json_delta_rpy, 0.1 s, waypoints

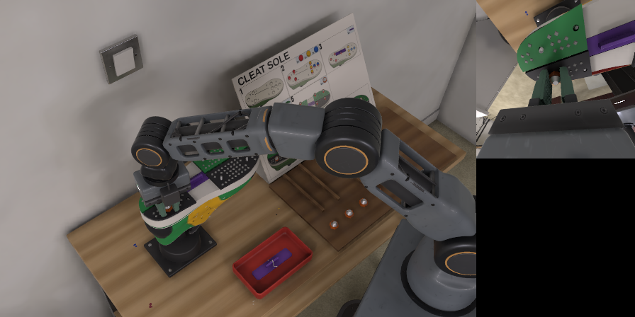R 598 180 227, 1 1 -100, -51 -86 -1, 18. Camera 141 633 1118, 34 -54 -77, -85 -52 -1

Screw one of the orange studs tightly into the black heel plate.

{"arm": {"position": {"x": 0.6, "y": 0.0, "z": 0.5}, "rotation": {"roll": 0.0, "pitch": 0.0, "yaw": -30.7}, "grip": 0.00}}
